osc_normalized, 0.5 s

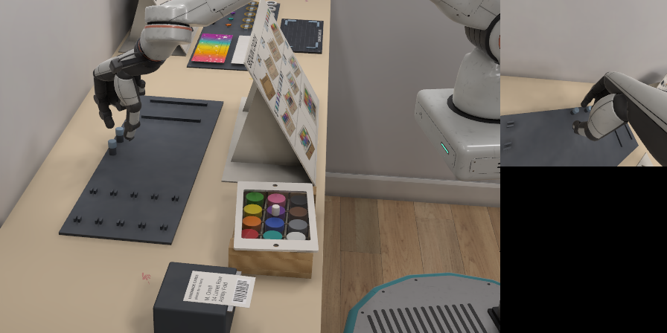R 848 -30 84, 2 -4 -100, 62 -79 4, 24, tips 22 35 177, 22 98 178, 9 62 105, -14 57 94, -31 55 84. Base. Camera 801 1549 859, -13 -86 -49, -99 13 2

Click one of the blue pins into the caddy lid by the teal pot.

[0.082, -0.095, -0.035, 0.003, -0.007, -0.021, 0.65, 0.000, 0.000, 0.000, 0.000, 0.000, 0.000, 0.000, 0.000, 0.000, 0.000, 0.000, 0.000, 0.000, 0.000, 0.000, 0.000, 0.000, 0.000]
